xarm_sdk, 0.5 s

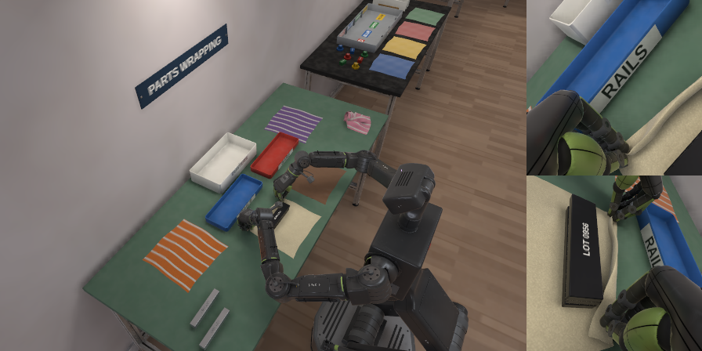R 570 -129 25, 0 0 -100, 50 86 0, 0, tips 14 51 121, 22 53 126, 3 47 124, -13 48 122, -27 49 109. L 617 82 19, 2 0 -100, -95 31 -2, 0, tips 15 -40 125, 22 -50 126, 6 -50 127, -12 -47 122, -27 -49 109. Base. Camera 30 890 1407, 37 -58 -73, -85 -53 -1
right.set_servo_cartesian([570.3, -128.7, 24.9, -179.9, 0.0, 149.9])
right.set_gripper_position(0)
right.move_thumb(13.8, 50.5, 121.4)
right.move_index(21.7, 52.6, 125.9)
right.move_middle(2.9, 46.9, 124.3)
right.move_ring(-12.9, 47.9, 121.9)
right.move_little(-27.5, 49.4, 109.4)
left.set_servo_cartesian([617.3, 82.3, 18.9, -178.8, 0.2, -108.3])
left.set_gripper_position(0)
left.move_thumb(14.5, -40.1, 125.3)
left.move_index(21.6, -50.1, 125.6)
left.move_middle(6.3, -49.8, 126.6)
left.move_ring(-12.5, -46.7, 121.8)
left.move_little(-27.1, -48.7, 109.0)
base.move(0.0, 0.0, 0.0)

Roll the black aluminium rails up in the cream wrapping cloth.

right.set_servo_cartesian([569.4, -128.8, 22.2, -179.9, 0.0, 149.9])
right.move_thumb(17.9, 68.9, 110.5)
right.move_index(19.8, 35.7, 118.7)
right.move_middle(4.9, 40.3, 121.0)
right.move_ring(-12.9, 46.9, 121.9)
right.move_little(-27.5, 48.5, 109.4)
left.set_servo_cartesian([617.3, 82.6, 15.8, -178.8, 0.2, -108.3])
left.move_thumb(19.5, -78.5, 105.4)
left.move_index(18.6, -28.8, 115.1)
left.move_middle(4.9, -37.1, 119.4)
left.move_ring(-12.5, -47.4, 121.8)
left.move_little(-27.5, -49.5, 109.0)
base.move(0.1, 0.2, 0.0)
